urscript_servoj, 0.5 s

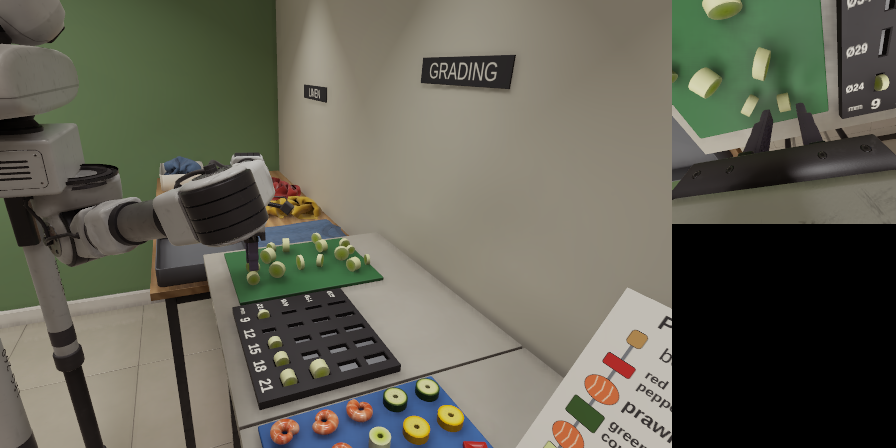R joints 57 107 -81 138 -72 83 82, 541 82 69, 0 0 -100, -1 -100 0, 34. Torso joints 635. Base. Camera 408 -770 492, 35 87 -36, 93 -36 3
servoj([0.9914, 1.8720, -1.4212, 2.4124, -1.2559, 1.4454, 1.4353])
rq_move(177)
set_torso([0.635])
set_base([0.000, 0.000, 0.0000])

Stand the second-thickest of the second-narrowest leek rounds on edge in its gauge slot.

servoj([0.9871, 1.8584, -1.4676, 2.4219, -1.2996, 1.4222, 1.4498])
set_base([0.000, 0.000, 0.0001])
